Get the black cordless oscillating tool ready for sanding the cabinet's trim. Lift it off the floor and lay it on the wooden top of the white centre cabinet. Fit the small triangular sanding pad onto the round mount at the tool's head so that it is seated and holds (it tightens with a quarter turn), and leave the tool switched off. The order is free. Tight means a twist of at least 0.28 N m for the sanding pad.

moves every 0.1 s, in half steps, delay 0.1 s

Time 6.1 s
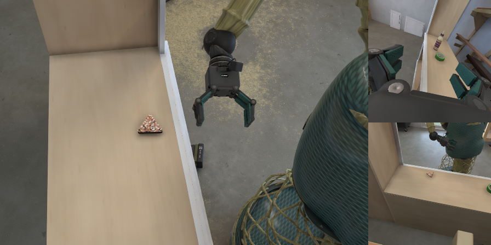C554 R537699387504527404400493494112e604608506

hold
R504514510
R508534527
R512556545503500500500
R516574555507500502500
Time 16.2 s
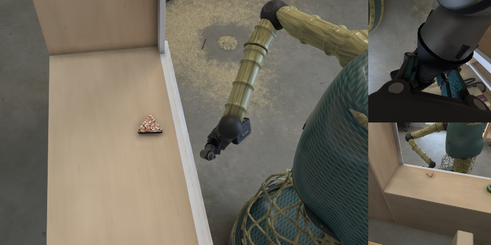C554 R554840470500593536423477560044e602745553

R514388467496536483500
R511388467494534484500e475456498
R511388467493534485500e473442500
R511388467491534487500e480438504
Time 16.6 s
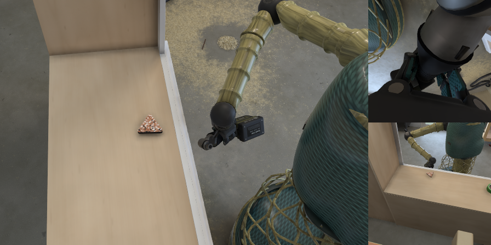C554 R557817462520594527442489581044e598737553

R512388465488534486500e481422506
R512388465487534488500e491424511
R509386465485536492500e507444515
R508386467485536495500
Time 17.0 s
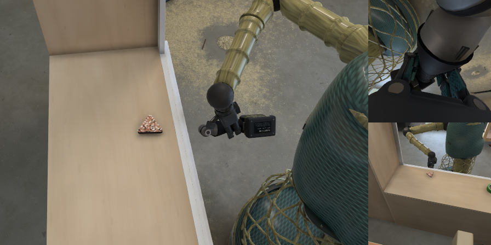C554 R560794455531595509467502595044e598724556

R508388469485534498500
R508388467483534499500e524466519
R506386468482536500500
R505386469481536503500
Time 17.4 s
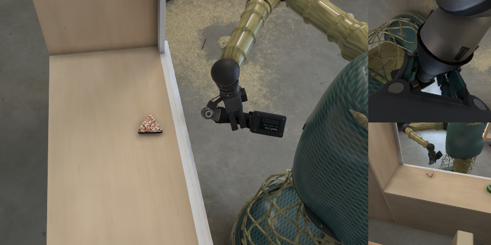C554 R562772448529595488495514599044e604716560

R499388469483536504500e526464515
R491388465484536506500e520464514
R473396466484536509500
R451404465485536513500
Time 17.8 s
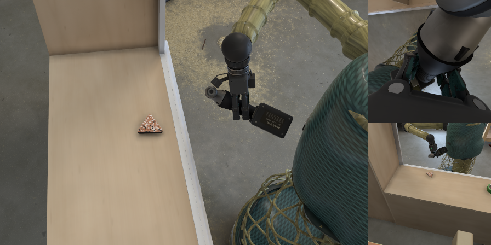C554 R559750441516594471522526594044e609707563

R429414464486536515500e485466495
R417430463486536515500e474476485
R407446467486536517500e474478485
R401454469489536520500e470484484
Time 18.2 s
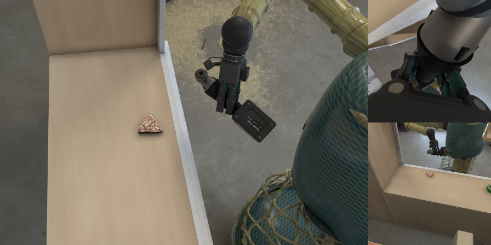C554 R542737433493592462543537582044e604700561

R398460472490538522500e465482478
R396468472493538522500
R395472474496536522500
R394476476496534522500
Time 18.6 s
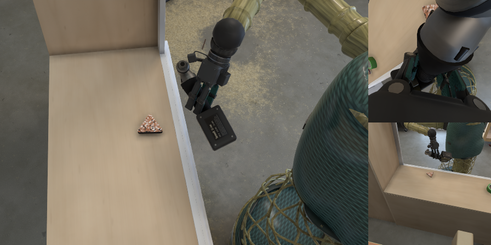C554 R519732428465588466558548566044e594695554

R394480476496532522500e447494461
R395482477496530520500e445500458
R397486476499526517500
R397488476499520514500
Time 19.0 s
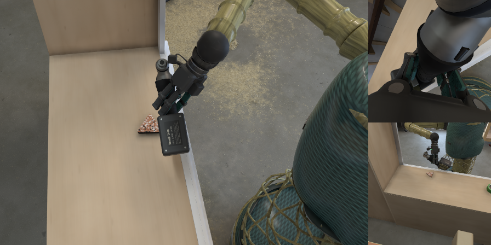C554 R495731423446581478564557551044e580692544

R397492476499516511500
R397496479498512510500
R398502477497508508500
R401510478495504507500
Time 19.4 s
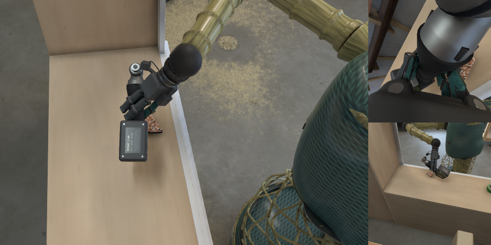C554 R472733419439578486566560546044e567692532

R407522478495502504500
R415532481
R439532487
R464524492e487538485
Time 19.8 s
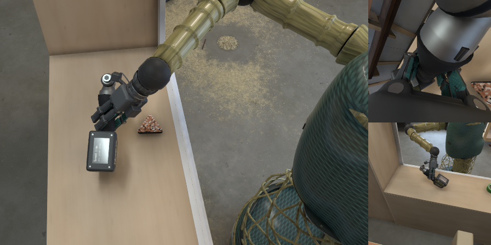C554 R453742415438577487566560545044e559698522

R486508496e495524494
hold
hold
hold
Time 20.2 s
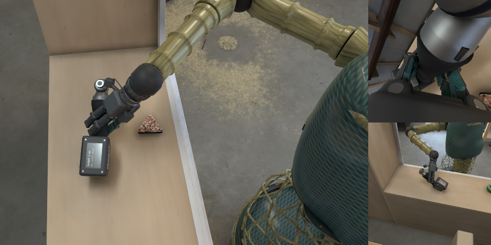C554 R451744415438577486565561545044e558701521

hold
hold
R504490499493500501500
hold
R504490502
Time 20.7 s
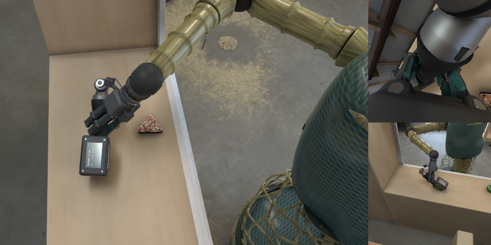C554 R451744415437577485565562544044e558701521

hold
R504490499
hold
R503496500493496498500
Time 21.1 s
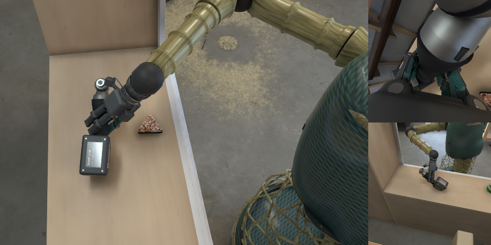C554 R451744415437577485565562544044e558701521

R500504500488492492500
R497510503482488489500
R496510501477482486500
R498510501476480484500
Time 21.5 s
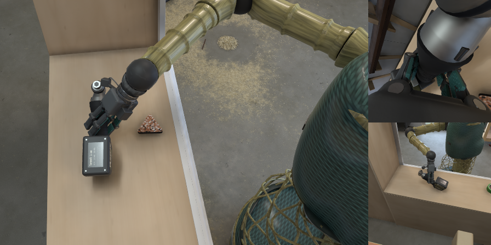C554 R450747415447580471565560545044e560707523

R498510501476480484500
R497510500474482485500
R496510501473482487500
R498512501473482487500
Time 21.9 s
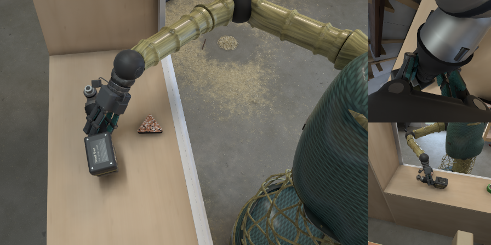C554 R449751415462578450565561546044e561719524

R498510501474482488500
R500510500478486490500
R500512500486494493500
R502514499492498497500
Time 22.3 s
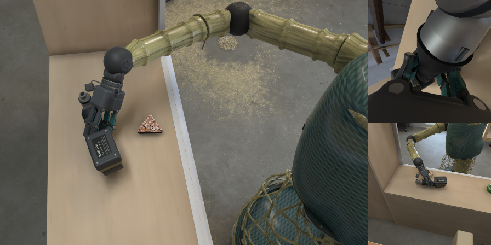C554 R448755415473572436564563544044e561729522

R502516499
R500518500496500498500
hold
R499514498496500498490
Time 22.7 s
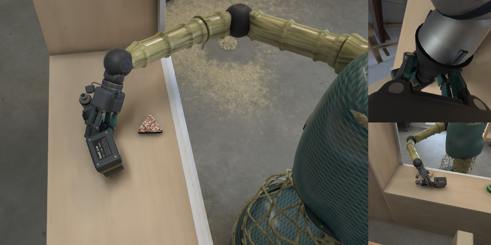C554 R449757415474572436564563544045e561730522

R499514498496500498490
R497514497496500498490
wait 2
R496508495500500500510
R496500495500500500511
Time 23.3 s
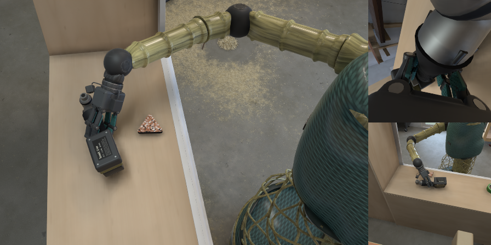C554 R448757415474572436564563544048e561730522

R500498500
hold
hold
R503498503500500497500
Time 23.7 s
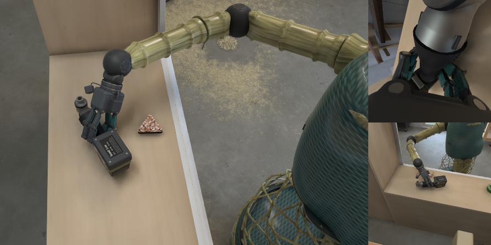C554 R448756415473572436564563544057e561730522

R505486514
R508472530
R515450548500500500500e518482530
R521438558504498502500e526474539
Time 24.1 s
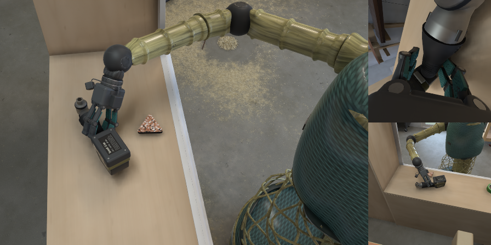C554 R449752419474572436565562544058e564727526

R525436550516490512500
R526442536530482522507
R528450520537478524500
R529458512538476522509
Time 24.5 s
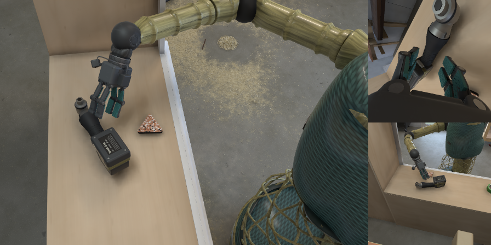C554 R455739429471578445553561559065e568714533

R536468508540476521500
R543478507541476520506
R549488508540476518500
R552498508539474517507
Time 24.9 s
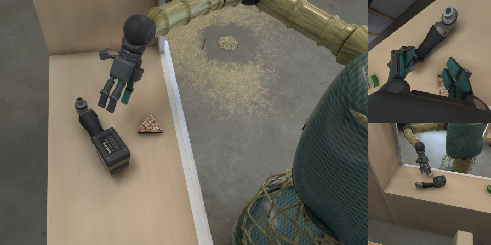C554 R464733431465587465531546583077e570699535

R551504506540474516500e511452506
R549508508542474514506e508456503
R549512508542474511500
R552514508539476508500
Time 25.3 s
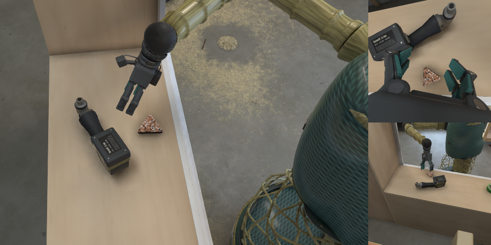C554 R475734433460590485508519598090e573689537

R551514506528482505500
R544514504518490503500
R524510503
hold
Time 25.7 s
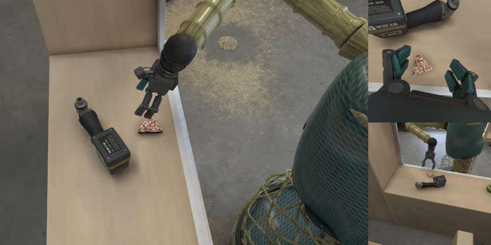C554 R485738434457590498497500600090e574684537

R500500500
hold
hold
hold
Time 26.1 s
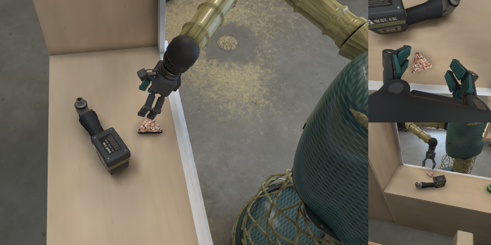C554 R485738434457590498497500600090e575684537

R499500498
R499502498
hold
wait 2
R500520494500498500500
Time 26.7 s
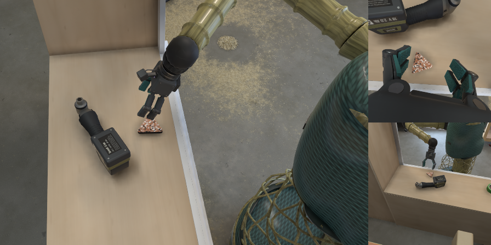C554 R485738434457590498497500600090e574684537

R499542490502496499500
R499564487502494499500e488540495
R499572487500494500500
R501564492500496500500
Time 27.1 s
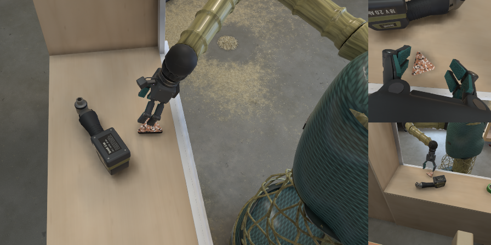C554 R485749432458591498494500600090e572692536

R499546496
R500534497
R502526499
R500514500
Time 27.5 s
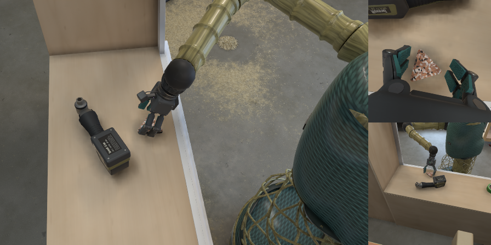C554 R485759431458591497492500600090e571696536

R500504500
hold
R500500500500500500460
R500500500500500500460
